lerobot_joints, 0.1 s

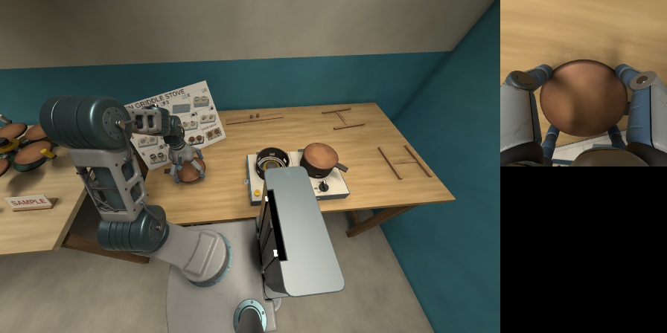R joints 23 74 19 120 0 41 -60, 172 -396 38, 0 0 -100, 79 -61 0, 138, tips 0 -79 158, 79 0 158, 0 79 159, -78 0 159. Torso joints 596. Base. Head -96 55. Camera -66 90 708, -6 -57 -82, -100 10 0
{"j1.pos": 22.8, "j2.pos": 74.5, "j3.pos": 19.2, "j4.pos": 120.2, "j5.pos": -0.2, "j6.pos": 40.9, "j7.pos": -59.8, "grip.pos": 86, "thumb_x.pos": 0.0, "thumb_y.pos": -78.7, "thumb_z.pos": 158.1, "index_x.pos": 79.4, "index_y.pos": 0.0, "index_z.pos": 158.4, "middle_x.pos": 0.0, "middle_y.pos": 78.6, "middle_z.pos": 158.9, "ring_x.pos": -78.0, "ring_y.pos": 0.0, "ring_z.pos": 158.9, "t1.pos": 596.4, "forward.pos": 0.0, "left.pos": 0.0, "turn_left.pos": 0.0, "pan.pos": -95.7, "tilt.pos": 55.0}

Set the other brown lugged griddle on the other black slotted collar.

{"j1.pos": 25.0, "j2.pos": 75.0, "j3.pos": 11.2, "j4.pos": 118.0, "j5.pos": -0.2, "j6.pos": 51.1, "j7.pos": -65.5, "grip.pos": 77, "thumb_x.pos": 0.0, "thumb_y.pos": -52.3, "thumb_z.pos": 159.9, "index_x.pos": 36.3, "index_y.pos": 0.0, "index_z.pos": 158.7, "middle_x.pos": 0.0, "middle_y.pos": 37.5, "middle_z.pos": 159.3, "ring_x.pos": -37.5, "ring_y.pos": 0.0, "ring_z.pos": 159.1, "t1.pos": 596.8, "forward.pos": 0.0, "left.pos": 0.0, "turn_left.pos": 0.0, "pan.pos": -95.7, "tilt.pos": 55.0}
